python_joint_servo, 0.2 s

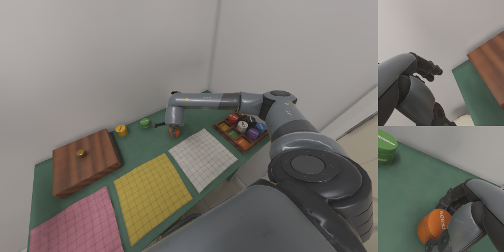R joints 55 60 -62 106 -141 77 -98, 557 -155 840, 0 1 -100, 94 -34 -1, 48, tips 17 13 124, 26 78 125, 6 78 125, -13 40 66. L joints -11 57 35 138 58 -99 34, 420 438 1059, 0 -1 -100, -96 -26 0, 96, tips 17 13 122, 29 -106 123, 6 -107 125, -18 -107 121. Torso joints 625. Base. Head -26 49. Camera 121 -34 1377, 59 -29 -75, -44 -90 0
right.servo_j([0.952, 1.040, -1.087, 1.853, -2.458, 1.344, -1.707])
right.gripper.move(0.048)
right.move_thumb(0.017, 0.013, 0.124)
right.move_index(0.026, 0.078, 0.125)
right.move_middle(0.006, 0.078, 0.125)
right.move_ring(-0.013, 0.040, 0.066)
left.servo_j([-0.188, 0.997, 0.619, 2.408, 1.005, -1.725, 0.590])
left.gripper.move(0.096)
left.move_thumb(0.017, 0.013, 0.122)
left.move_index(0.029, -0.106, 0.123)
left.move_middle(0.006, -0.107, 0.125)
left.move_ring(-0.018, -0.107, 0.121)
torso.move(0.625)
base.move(0.000, 0.000, 0.000)
head.move(-0.451, 0.851)

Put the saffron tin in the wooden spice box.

right.gripper.move(0.033)
right.move_thumb(0.017, 0.016, 0.124)
right.move_index(0.027, 0.075, 0.124)
right.move_middle(0.006, 0.076, 0.124)
right.move_ring(-0.013, 0.040, 0.067)
